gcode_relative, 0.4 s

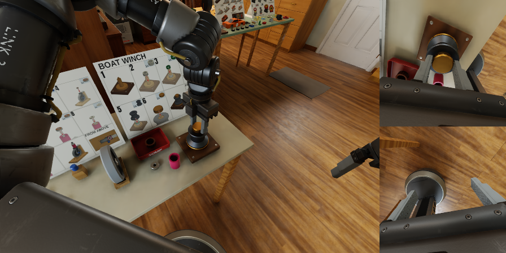R 392 -325 939, 0 0 -100, 0 -100 0, 110. L 477 106 893, 0 0 -100, -51 -86 0, 41. Base. Head 18 48. Camera 126 24 1288, 64 21 -74, 31 -95 0

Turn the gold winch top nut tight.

T2 G91 G1 X-0.2 Y-0.7 Z-0.3 A0.3 B0.2 C-44.5 S1.5
